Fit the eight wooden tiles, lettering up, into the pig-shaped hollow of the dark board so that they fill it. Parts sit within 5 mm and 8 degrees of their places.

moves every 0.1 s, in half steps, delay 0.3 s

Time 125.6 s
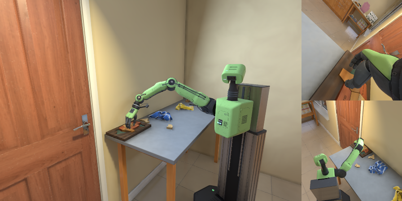C513 R460618535489599512445504417047t515516625i524578626m507577625r490540566e542540563

Ri496510497m501493472
Rt500495499
Rm500499494
Rt500499500
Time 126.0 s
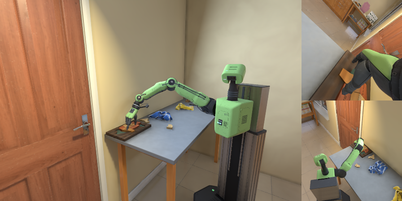C513 R460618535489599512445504417069t515491624i516604625m506545583r490540566e542540563

R505492516499492502500
R512478544497480503500
R521464575494470504500
R526460596491462508500
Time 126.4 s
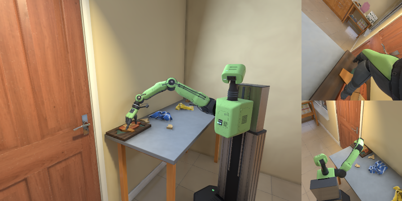C513 R460618535489599512445504417071t515488623i515604624m506544575r490540566e542540563

R531466608490456509500
R538476612492454512500
R542488612493454514500
R547502611495456515500
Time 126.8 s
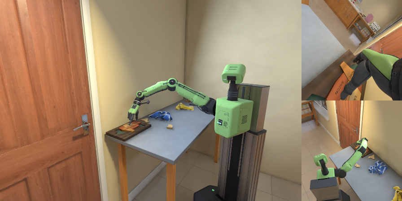C513 R463612548483598505462499407071t515488623i515604624m506544574r490540566e546543574

R550514608497456514500
R553526605502458513500
R551532591505462510500
R548534576508466507500
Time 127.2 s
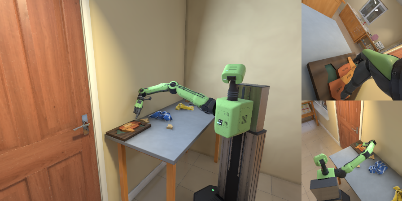C513 R472609573472596491498490401071t515488623i515604624m506544574r490540566e551554590

R539528558509472505500
R530522542508478503500
R519514525506486500500
hold
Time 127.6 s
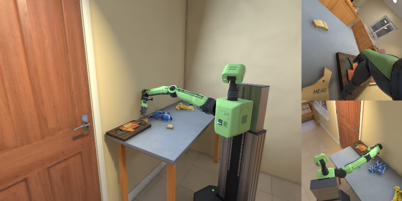C513 R481614590468594485523493403071t515488623i515604624m506544574r490540566e552561592

R502502501
hold
hold
B501500497
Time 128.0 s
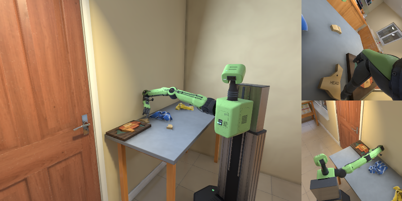C513 R485618596468594485533497406071t515488623i515604624m506544574r490540566e551564592

B503500490
B505500484
B504500487
hold
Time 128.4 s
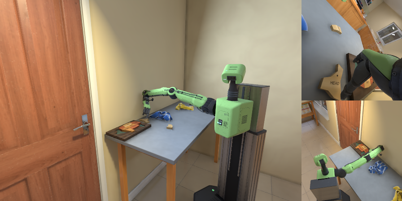C513 R485618596469594486533497406071t515488623i515604624m506544574r490540566e551564592

hold
hold
hold
hold
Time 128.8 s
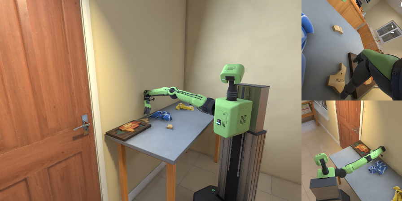C513 R487618601468594487530497405071t515488623i515604624m506544574r490540566e552564595

R502528501503500497500
R504554501508500496500
R502560501
R500546500501500503500
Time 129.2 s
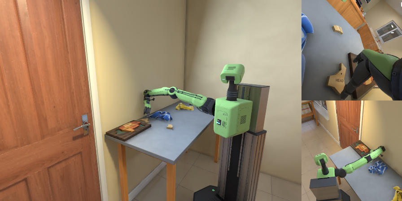C513 R487620601469594488530497405071t515488623i515604624m506544574r490540566e552564595

R503528499
R503514499
R500504500502500501500
R498502499
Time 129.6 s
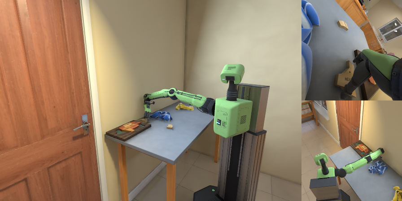C513 R487630601469594490530499405071t515488623i515604624m506544574r490540566e552567596

hold
hold
R499498502499500502500t500506501i500496501
Rt500514501i500488501
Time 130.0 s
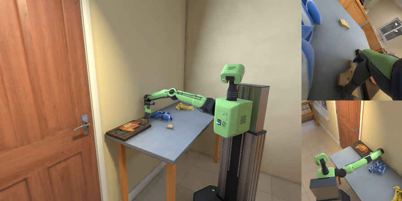C513 R487631601469594490530500405071t515488623i515604624m506544574r490540566e552567596

R499500502499502502500t500509502i500493501
Rt500505502i500497501m500500499r500500499
Rt500511503i500491502m500500497r500500497
Rt500517503i500481503
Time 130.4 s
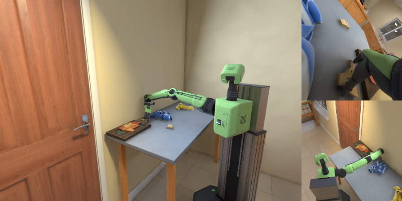C513 R487630601468594490530500405060t515495624i515595626m506544574r490540566e552567596

Rm500500497r500500497
Rt500517502i501484502m501500497r500500497
Rt500519502m501500497
Rm500500497r500500497
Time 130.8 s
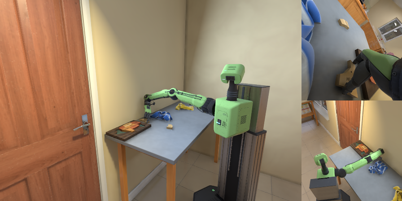C513 R487630601467594490529500404058t515496625i514593627m506544571r490540563e553567596

Rm500500497
Rm500500497r500501497
R499500502
R499494502m500500497r500501498e500494500
R499484502e500482500
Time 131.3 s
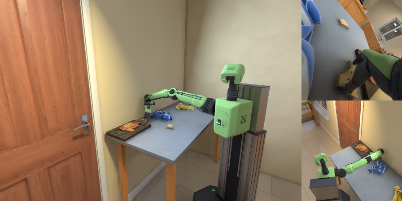C513 R487630601467594490529500404058t515496625i515593627m506544567r490540559e553567596

R500468500e500468500
R501454498i500487501m500501499r500501499e500458500
R501444498e499452497
R501442498i501487501r500501499e499452497
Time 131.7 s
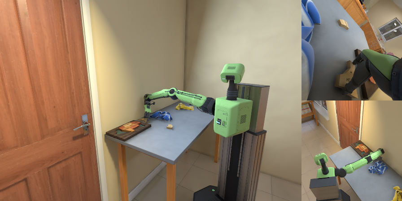C513 R487628601467594490529500404058t515495625i515592627m507544564r490542557e553564596

R500446500t501511499i501494498e500452500
R500454500t500497497i499508497m500499508r500498507e500454500
R501510498500500500500t500487497i499516497e501496503
Rt499484498i499518498e500530500
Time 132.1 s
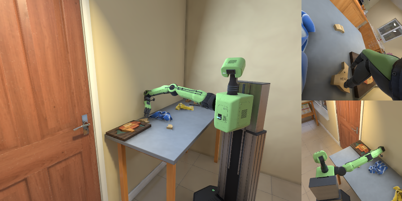C513 R487617601468594490529500404031t515514627i516575629m507545563r490543556e553553596

R499520502m500500505r500499505
Rt500496500
Rr500500503
R508506496498500499500
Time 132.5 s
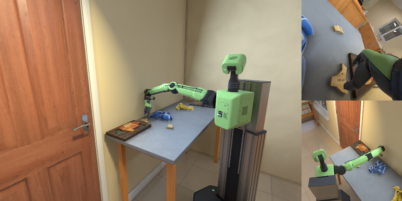C513 R487617601468594490529500404048t515504624i515590626m507544571r490541563e553555596

R518534498494500500500
R532562498487500500500
R545572505482502502500
R550566513482504504500
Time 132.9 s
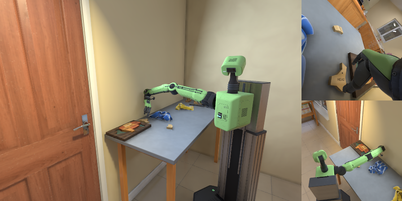C513 R488618601468594489529499404051t515501624i515592626m507543574r490540566e554556597

R544550513486502504500
R531542508489502501500
R518528504
Rt510500501
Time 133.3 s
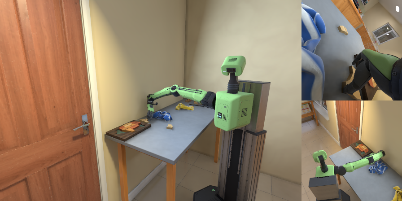C513 R497631602466592479528488405052t513501624i515592626m507543574r490540566e560563604

R505520498t513500502
R506520496t515499502
R506516494t519492502i500505500
R506500494493498489500t520483500i500513498
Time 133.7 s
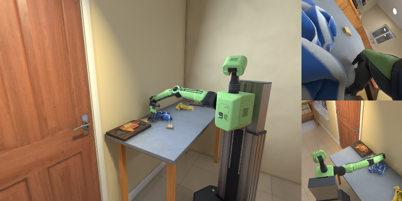C513 R499632603464591478528488405049t503504623i515592626m507543574r490540566e561564605

R503480492493496485500t522479498
R496456488494494485500t524478495
R487434476499490489500t518486495
R467418453508486494500t497499500
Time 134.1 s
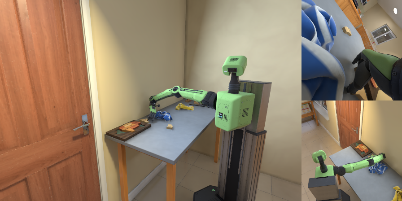C513 R498631603466591478528488405058t508499624i515601625m507543574r490540566e560563604

R454416442514484496500t490505503
R457418458515486499500t489507503
R471422486513488500500t492505501
R486436504510492501500
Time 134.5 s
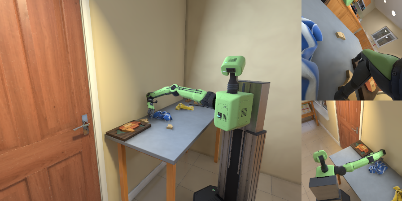C513 R493618597473594479535489407077t525482621i515605624m507543574r490540566e553555597

R494454506508496503500t498500500
R497476503
hold
R500500500500500500500
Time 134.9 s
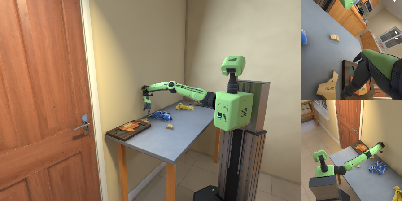C513 R488604595474596485541497409070t515489623i515605624m507543574r490540566e549550591

hold
B501500499
B505500491
B511500481
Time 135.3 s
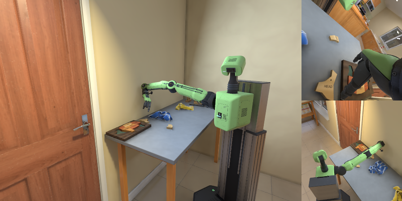C513 R488602595474596486542498409071t515488623i515605624m507543574r490540566e549549590

B513500478
hold
hold
hold
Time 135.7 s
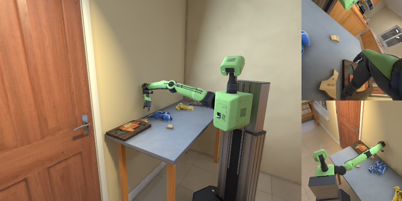C513 R488602600473596487538498408071t515488623i515605624m507543574r490540566e549549593

hold
hold
hold
hold
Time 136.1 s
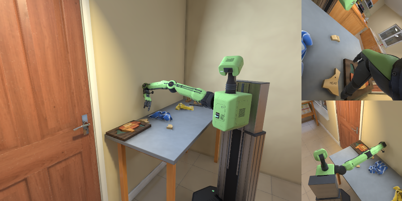C513 R489602601473595487537498407071t515488623i515605624m507543574r490540566e549549593

hold
hold
R500512500e500512500
R500528500e500528500
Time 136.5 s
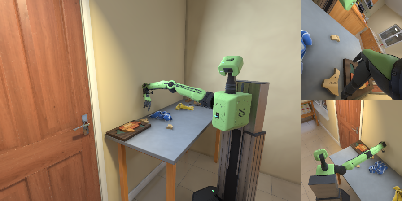C513 R488602600473595487538498407071t515488623i515605624m507543574r490540566e549549593

R500544500e500542500
R500552500e500546500
R500552500e501546503
R501546498e500544500
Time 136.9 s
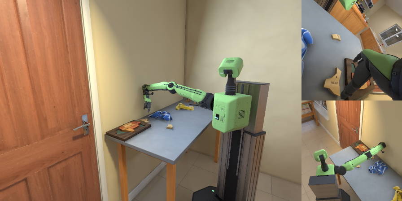C513 R488607600473596487538498407071t515488623i515605624m507543574r490540566e549554593

R501538498e500542500
R500526500e499538497
R500512500
hold
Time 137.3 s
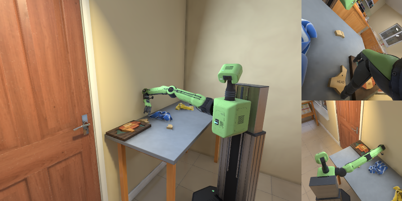C513 R488617600473596487538498407071t515488623i515605624m507543574r490540566e549564593

hold
hold
hold
R493526496501500504500
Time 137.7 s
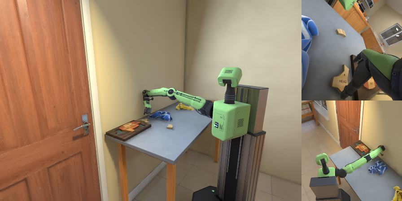C513 R488618600473595487538498407071t515488623i515605624m507543574r490540566e549566593

R488550492499500510500
R490556492499500508500
R497544497500502506500
R500528500
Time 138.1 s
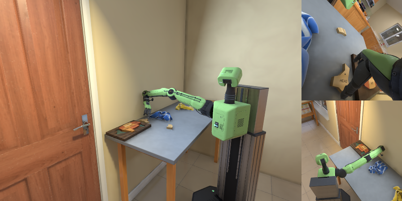C513 R487624599470595487538499407071t515488623i515605624m507543574r490540566e550567594

R500514500
hold
hold
hold
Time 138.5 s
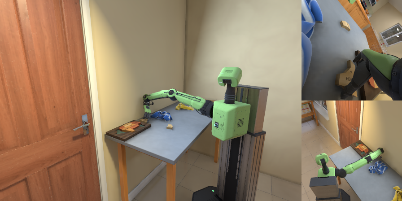C513 R486630599468594487537500407071t515488623i515605624m507543574r490540566e551569595

Rt500510502i500489502
hold
Rt500508501
Rt500504500i500496500
Rt500503501i500496501r500500499
Rt500511502i501488501m500500498r500500497
